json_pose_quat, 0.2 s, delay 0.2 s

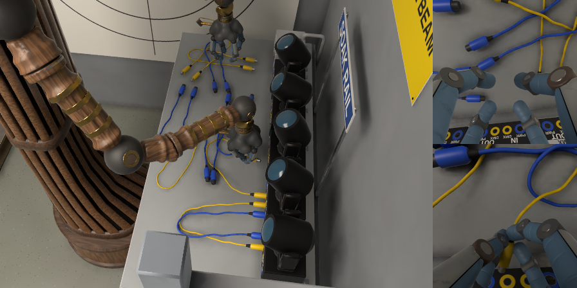R 657 -91 67, 8 0 -100, 75 66 6, 11, tips 0 -3 180, 16 1 176, 3 28 179, -14 0 183. L 545 352 158, 9 -2 -100, -58 82 -7, 43, tips 0 32 179, 31 0 178, 0 -31 178, -31 0 179. Base. Camera 632 -955 1391, -5 57 -82, 99 12 2
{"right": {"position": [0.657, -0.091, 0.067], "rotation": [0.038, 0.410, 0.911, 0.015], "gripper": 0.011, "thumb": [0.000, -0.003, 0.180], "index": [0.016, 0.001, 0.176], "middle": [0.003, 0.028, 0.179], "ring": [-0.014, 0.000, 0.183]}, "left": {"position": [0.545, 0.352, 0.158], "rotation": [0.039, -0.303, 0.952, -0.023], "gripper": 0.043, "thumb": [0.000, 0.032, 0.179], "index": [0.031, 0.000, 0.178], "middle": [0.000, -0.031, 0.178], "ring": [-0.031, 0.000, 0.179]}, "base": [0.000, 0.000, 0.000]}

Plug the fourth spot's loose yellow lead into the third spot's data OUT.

{"right": {"position": [0.637, -0.090, 0.056], "rotation": [0.022, 0.566, 0.824, 0.006], "gripper": 0.000, "thumb": [0.000, 0.010, 0.173], "index": [0.010, 0.000, 0.172], "middle": [0.000, 0.012, 0.172], "ring": [0.011, 0.000, 0.169]}, "left": {"position": [0.545, 0.353, 0.158], "index": [0.032, 0.000, 0.179], "middle": [0.000, -0.032, 0.179], "ring": [-0.032, 0.000, 0.179]}}
